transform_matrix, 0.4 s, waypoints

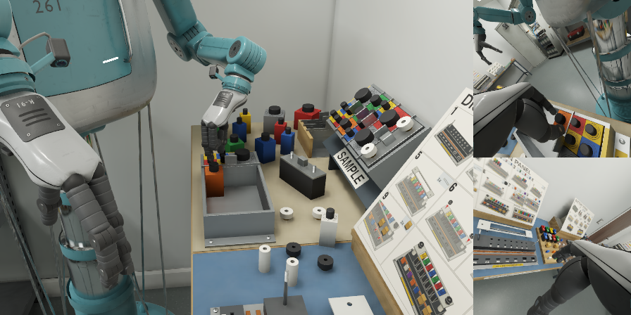R 508 -254 272, 0 0 -100, 100 0 0, 96, tips 15 -12 123, 21 106 124, 4 106 125. L 253 202 104, -3 -3 -100, -21 98 -2, 13, tips 15 -27 125, 15 -67 126, 6 -43 72. Base. Camera 814 -390 512, -57 68 -46, 77 64 -1
right matrix: 0.000 1.000 0.000 0.508 1.000 0.000 0.000 -0.254 0.000 0.000 -1.000 0.272; gripper: 0.096; thumb: 0.015 -0.012 0.123; index: 0.021 0.106 0.124; middle: 0.004 0.106 0.125
left matrix: -0.977 -0.211 -0.031 0.253 -0.210 0.977 -0.026 0.202 0.036 -0.019 -0.999 0.104; gripper: 0.013; thumb: 0.015 -0.027 0.125; index: 0.015 -0.067 0.126; middle: 0.006 -0.043 0.072
base: 0.000 0.000 0.000

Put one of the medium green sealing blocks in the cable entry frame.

right matrix: 0.000 1.000 0.000 0.507 1.000 0.000 0.000 -0.253 0.000 0.000 -1.000 0.272
left matrix: -0.998 -0.055 -0.002 0.190 -0.055 0.999 0.001 0.341 0.002 0.001 -1.000 0.106; thumb: 0.015 -0.026 0.125; index: 0.015 -0.066 0.126; middle: 0.006 -0.043 0.074
